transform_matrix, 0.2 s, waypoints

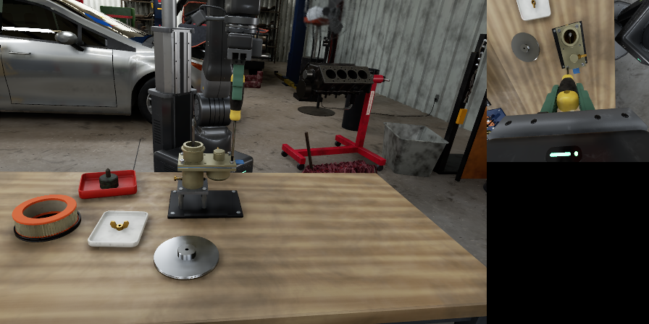R 399 -283 297, 0 -1 -100, -63 78 -1, 32. Base. Camera 862 -846 439, -56 73 -39, 77 63 7
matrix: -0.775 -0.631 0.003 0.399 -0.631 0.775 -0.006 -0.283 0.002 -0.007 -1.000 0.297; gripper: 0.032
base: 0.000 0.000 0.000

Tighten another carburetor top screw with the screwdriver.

matrix: -0.984 -0.176 -0.001 0.400 -0.176 0.984 -0.007 -0.284 0.002 -0.006 -1.000 0.294; gripper: 0.022
